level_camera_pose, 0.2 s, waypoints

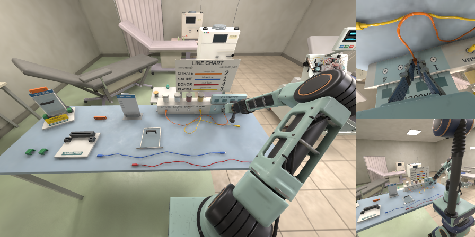R 355 608 683, -2 73 68, -100 0 -3, 11. Base. Camera 675, 0 71 70, 100 0 0
R589652421498573568400500497011 B500500500

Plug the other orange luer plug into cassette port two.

R588651426498571570400500497000
